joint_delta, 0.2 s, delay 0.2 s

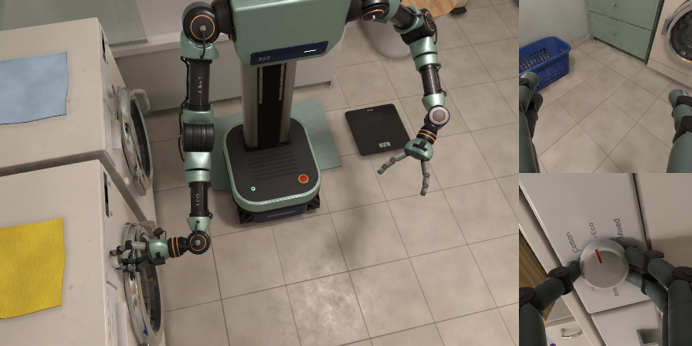R joints 30 12 39 -82 -81 -55, 535 -596 776, -1 -100 -1, 26 0 -97, 41, tips 0 -32 145, 12 26 146, -12 26 146. L joints -24 49 97 124 -36 -7, 460 320 748, 66 -64 -39, -72 -69 -9, 126, tips 0 75 145, 12 -74 147, -12 -74 147. Torso joints 615. Camera 977 -282 1979, -46 11 -88, 22 98 0

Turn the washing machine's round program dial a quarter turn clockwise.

R488476526484477489507t500496500i500504500m500504500 L501499498500499499500
